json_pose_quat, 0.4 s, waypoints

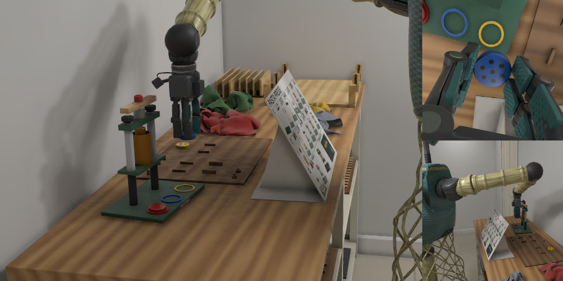R 669 -362 178, -1 0 -100, -74 -67 1, 41. Base. Camera 1359 1244 643, -41 -87 -27, -90 44 -4
{"arm": {"position": [0.669, -0.362, 0.178], "rotation": [0.001, 0.913, -0.407, -0.003], "gripper": 0.041}, "base": [0.000, 0.000, 0.000]}

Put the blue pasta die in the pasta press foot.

{"arm": {"position": [0.736, -0.319, 0.185], "rotation": [-0.001, 0.913, -0.407, 0.000], "gripper": 0.031}, "base": [0.000, 0.000, -0.001]}
